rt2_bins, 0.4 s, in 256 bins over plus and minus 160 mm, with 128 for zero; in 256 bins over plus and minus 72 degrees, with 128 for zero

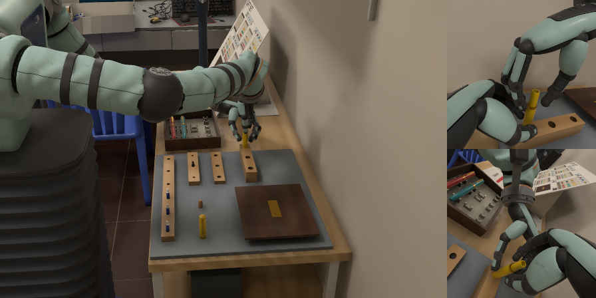R 553 41 100, 1 -2 -100, 22 98 -2, 20, tips 13 23 104, 20 55 105, 5 55 105. L 552 47 66, -1 -82 -58, -100 1 0, 18, tips 12 -25 104, 20 -55 105, 5 -54 105. Base. Camera 391 -1082 661, 8 87 -48, 100 -9 0

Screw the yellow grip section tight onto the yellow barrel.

0 130 129 126 129 128 179 192 128 128 128 128 128 128 128 128 128 128 128 128 128 128 128 198 128 128 128 128 128 128 128 128 128 128 128 128
